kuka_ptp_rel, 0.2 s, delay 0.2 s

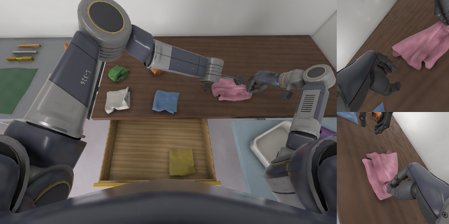R joints 68 42 -43 75 67 -86 -61, 495 -399 862, 8 7 -99, 75 66 11, 0, tips 17 42 125, 22 49 125, 8 52 127, -13 47 121, -28 49 109. L joints -19 96 -123 67 68 -50 84, 506 -183 882, 0 0 -100, -95 32 0, 31, tips 15 -24 124, 21 -70 125, 4 -71 125, -12 -71 121, -27 -73 109. Torso joints 572. Base. Head 0 63. Camera 97 -2 1412, 45 0 -89, 0 -100 0

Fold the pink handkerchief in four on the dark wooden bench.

R: PTP_REL {A1 -0.01, A2 -0.09, A3 0.67, A4 -1.08, A5 1.68, A6 -0.17, A7 -2.21}
L: PTP_REL {A1 -2.92, A2 -1.87, A3 0.57, A4 -5.02, A5 0.95, A6 -1.85, A7 0.23}
L: GRIP(29.9)
L: SET_thumb({thumb_x 0.1, thumb_y 1.3, thumb_z -0.2})
L: SET_middle({middle_x 0.0, middle_y 1.3, middle_z 0.6})
